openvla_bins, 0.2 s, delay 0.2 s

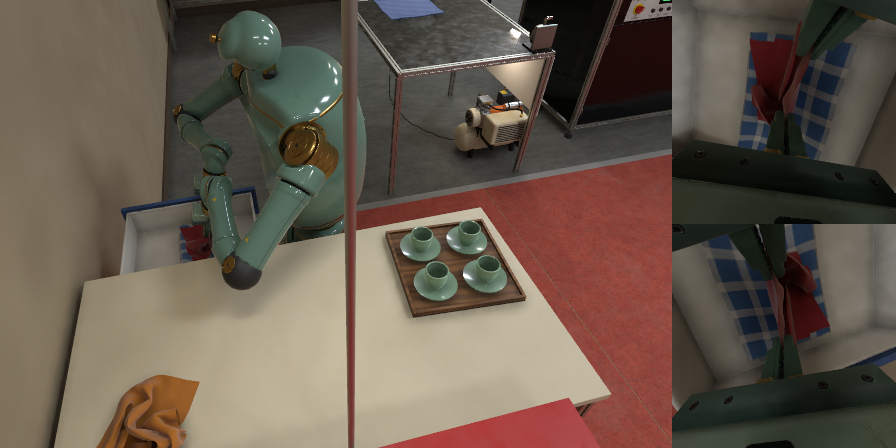R -402 -36 1512, -23 83 51, -94 -5 -35, 3. L -388 28 1447, -30 58 76, 94 3 35, 3. Base. Camera 1774, -2 -72 -69

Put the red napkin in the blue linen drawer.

131 130 131 129 131 125 0 130 130 131 129 132 126 0 128 128 128
